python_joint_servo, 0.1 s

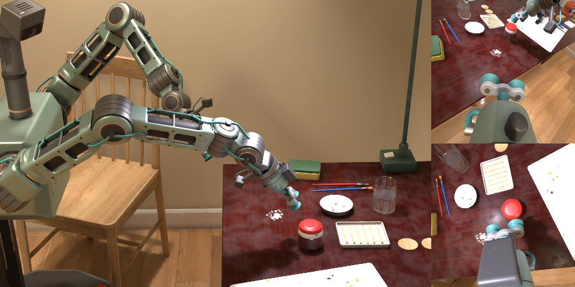R joints 130 7 13 64 13 -30 -13, 792 -257 115, 59 4 -80, 3 -100 -3, 40. L joints 139 13 47 109 14 7 148, 589 -36 131, 58 -56 -59, -68 -73 2, 40. Torso joints 412. Camera 639 -1799 1094, -2 88 -46, 100 1 -3
right.servo_j([2.274, 0.130, 0.221, 1.115, 0.220, -0.517, -0.229])
right.gripper.move(0.040)
left.servo_j([2.432, 0.231, 0.823, 1.900, 0.250, 0.123, 2.578])
left.gripper.move(0.040)
torso.move(0.412)

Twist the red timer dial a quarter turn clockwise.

right.servo_j([2.246, 0.107, 0.177, 1.098, 0.172, -0.507, -0.336])
left.servo_j([2.414, 0.212, 0.832, 1.913, 0.254, 0.193, 2.613])
